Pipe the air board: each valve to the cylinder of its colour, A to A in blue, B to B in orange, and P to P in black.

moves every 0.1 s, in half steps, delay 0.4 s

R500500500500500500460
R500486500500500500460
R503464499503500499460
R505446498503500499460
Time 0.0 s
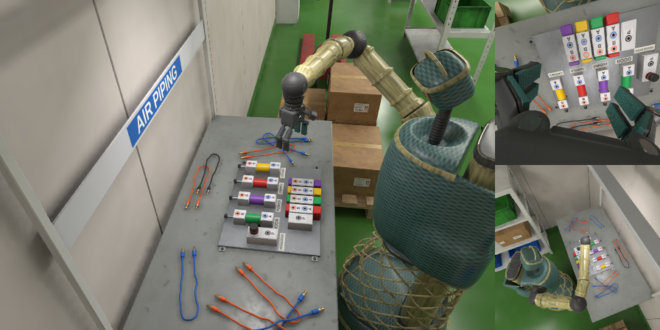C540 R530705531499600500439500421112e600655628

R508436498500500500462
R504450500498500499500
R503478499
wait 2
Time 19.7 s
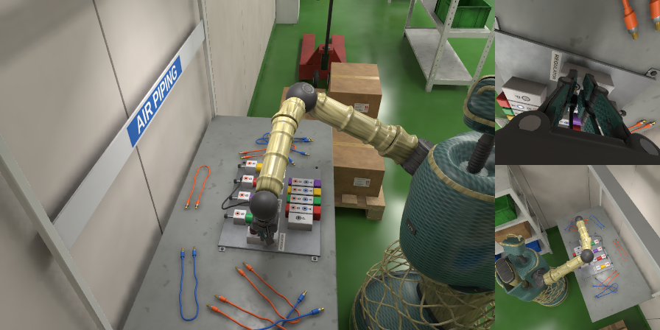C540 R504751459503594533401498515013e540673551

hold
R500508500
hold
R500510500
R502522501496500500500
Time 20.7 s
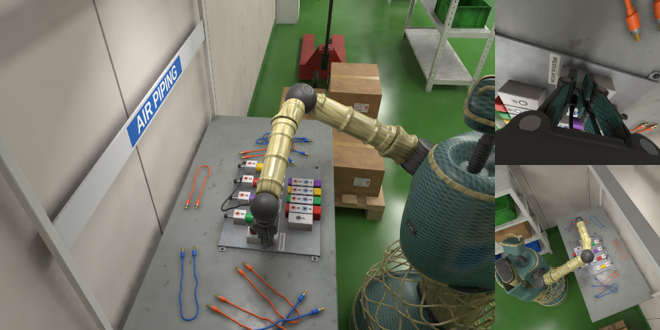C540 R504753459502595532401497515013e540674552

R500518500496500498500
R500506500501500498500
R501498498503500499500
R501494498503500499500
hold
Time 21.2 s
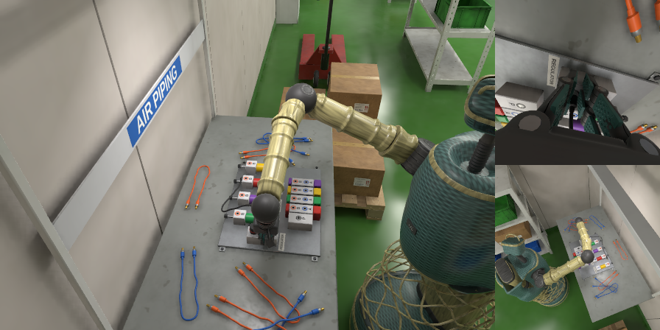C540 R504755459501595531401497515013e539674552

hold
R501494498500500500524
hold
hold
hold
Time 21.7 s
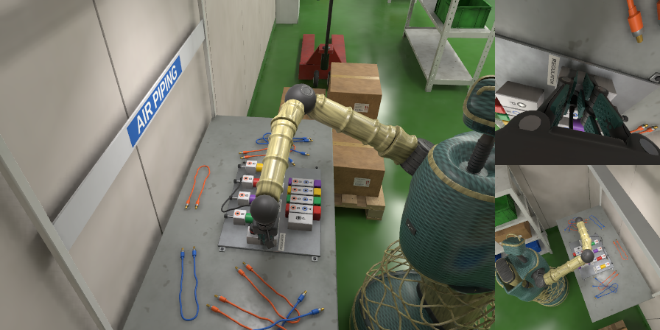C540 R504755459503594533401498515013e539674551

R501498498
R500476487e499498488
R505452473500500500493
R533440468497498496500
R565436467494498494500
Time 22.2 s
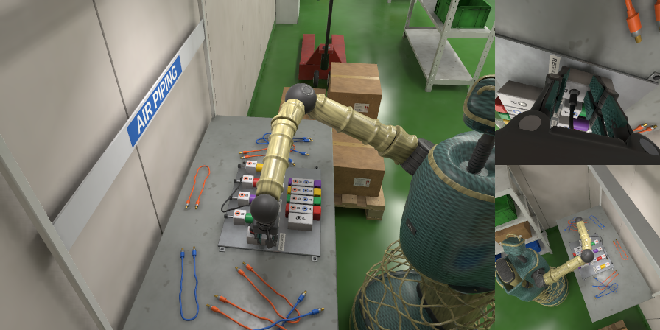C540 R504754458503594533401498515037e539673551

R594446480491498495500
R614462490490498497500
R622472497492500498500
R624474498491502500500e523474530
R624474498491502500500e522474527
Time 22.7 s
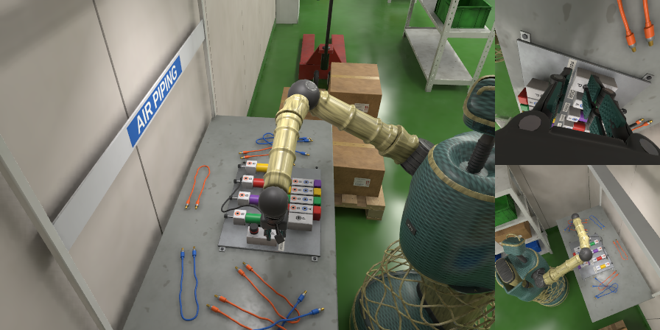C540 R514740451504595529401500514030e542669548

R621474498492502502500e525468520
R610476497491502504500
R594482498494504503500
R554490501
R518498500498502499500
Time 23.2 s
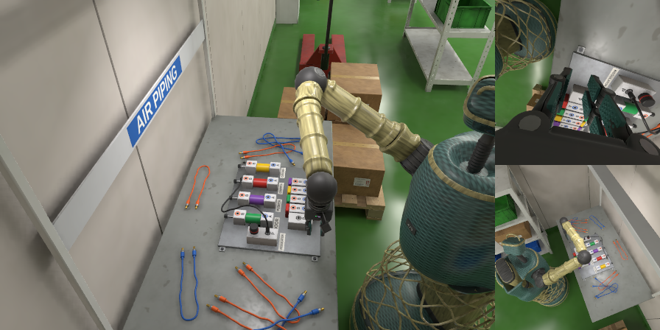C540 R550731449503598520401500514030e550658557

hold
hold
R486486509502500505506
R469478520504502514500
R445494539506504523500
